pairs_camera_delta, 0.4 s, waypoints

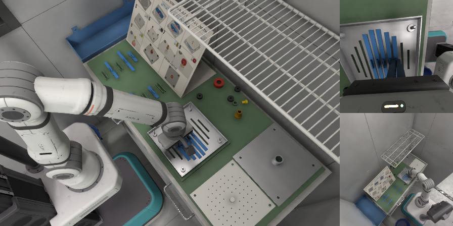R 26 112 875, 8 44 89, -79 57 -21, 3. Base. Camera 868, -9 -45 -89

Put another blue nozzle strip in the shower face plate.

position x=+0 y=+1 z=+2 rotation rx=+0.1 ry=+0.0 rz=-0.1 grip=+15 | base forward=+0 left=+0 turn_left=+0.0
